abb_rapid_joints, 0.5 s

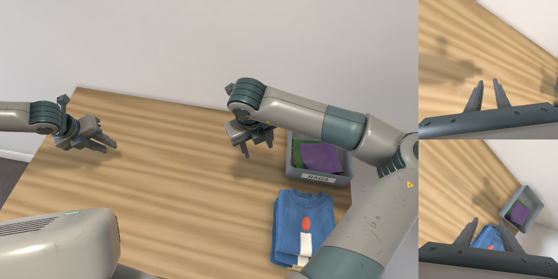R joints 96 34 -89 118 -98 101 47, 570 -171 232, 22 -19 -96, 54 -79 28, 60. L joints 101 69 -120 129 66 -48 100, 529 297 109, 35 -27 -90, 45 -79 42, 28. Torso joints 718. Base. Camera 55 -149 961, 57 13 -81, 26 -97 2
T_ROB_R: MoveAbsJ [95.6,34.3,-89.1,118.1,-98.3,100.9,47.5], vmax, fine, tool0;
T_ROB_R: g_MoveTo 60.0;
T_ROB_L: MoveAbsJ [101.2,68.8,-120.5,129.2,66.3,-48.2,100.1], vmax, fine, tool0;
T_ROB_L: g_MoveTo 28.2;
Set_torso [717.6];
Set_base [0.0,0.0,0.0];

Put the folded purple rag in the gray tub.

Stop;
